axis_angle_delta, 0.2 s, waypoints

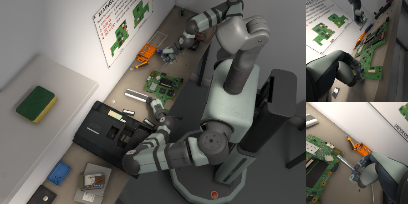R 380 -319 813, -3 22 -97, 94 -33 -10, 0, tips 15 29 91, 16 46 92, 6 38 56, -9 36 49. L 366 -62 758, 25 -33 -91, -56 72 -42, 4, tips 14 -28 89, 15 -53 91, 5 -36 63, -8 -34 56. Base. Camera 153 550 1971, 17 -45 -87, -95 -30 -4

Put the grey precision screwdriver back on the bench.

right position: -1.5 3.1 1.1; rotation: 0.91 0.04 0.41 16.0; gripper: 0.0; thumb: 0.0 0.4 -0.1; index: 0.1 -0.4 -0.2; middle: 0.0 0.0 0.0; ring: 0.0 0.0 0.0
left position: 0.0 0.0 -0.2; gripper: 0.7; thumb: 0.0 0.3 0.2; index: 0.0 0.0 0.0; middle: 0.0 -0.1 0.0; ring: 0.0 0.0 0.0
base: 0.0 0.0 0.0
